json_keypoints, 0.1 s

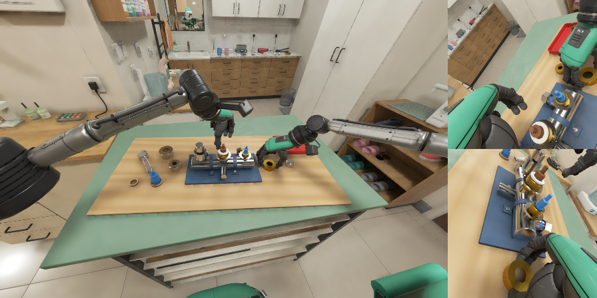R 485 -280 896, -2 0 -100, 51 86 -1, 41, tips 14 19 124, 24 75 126, 6 75 125, -10 43 56, -22 42 51. L 513 -98 1024, 0 0 -100, -81 58 0, 58, tips 15 -10 124, 24 -83 125, 6 -83 125, -10 -41 66, -21 -39 60. Base. Head -11 36. Camera 128 -17 1332, 73 -16 -67, -19 -98 2
{"right": {"points": [486.9, -280.0, 1015.8, 469.2, -306.6, 896.1, 500.8, -254.0, 895.5], "thumb": [14.5, 18.6, 124.2], "index": [23.6, 75.1, 125.6], "middle": [6.3, 74.7, 125.0], "ring": [-10.3, 43.1, 56.1], "little": [-21.8, 41.7, 50.8]}, "left": {"points": [513.2, -97.8, 1143.6, 481.3, -75.5, 1023.5, 544.7, -121.1, 1023.6], "thumb": [15.1, -9.9, 124.4], "index": [24.0, -82.8, 125.3], "middle": [6.3, -83.4, 125.4], "ring": [-9.6, -40.6, 66.1], "little": [-21.0, -39.5, 59.8]}, "base": [0.0, 0.0, 0.000], "head": [-0.197, 0.635]}

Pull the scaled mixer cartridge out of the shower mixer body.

{"right": {"points": [486.9, -279.5, 1016.3, 473.0, -299.8, 896.6, 497.0, -260.0, 896.1], "thumb": [16.2, 34.9, 120.9], "index": [22.5, 66.5, 124.2], "middle": [6.3, 66.6, 122.9], "ring": [-10.7, 42.6, 55.7], "little": [-21.4, 41.7, 50.8]}, "left": {"points": [512.6, -97.5, 1135.5, 480.9, -75.4, 1015.4, 544.2, -120.8, 1015.5], "thumb": [15.1, -10.0, 124.4], "index": [24.0, -83.0, 125.3], "middle": [6.3, -83.6, 125.4], "ring": [-9.6, -40.6, 65.5], "little": [-20.8, -39.5, 59.9]}}
